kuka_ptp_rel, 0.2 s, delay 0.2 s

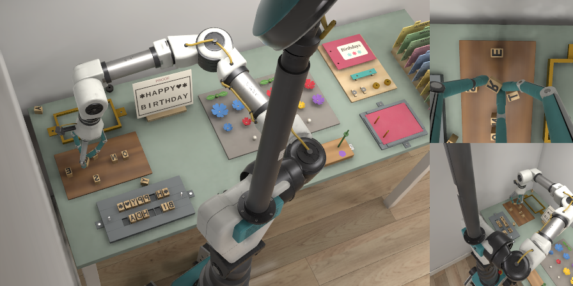R joints 103 5 -101 79 -79 74 -64, 514 177 69, 3 13 -99, 72 -69 -7, 16, tips 0 -31 201, 6 3 200, -6 3 200. Torso joints 288. Base. Camera -262 500 1572, 34 -39 -86, -61 -79 11

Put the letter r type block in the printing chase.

PTP_REL {A1 0.20, A2 2.87, A3 0.63, A4 9.06, A5 -1.21, A6 -0.70, A7 0.21}
GRIP(1.4)
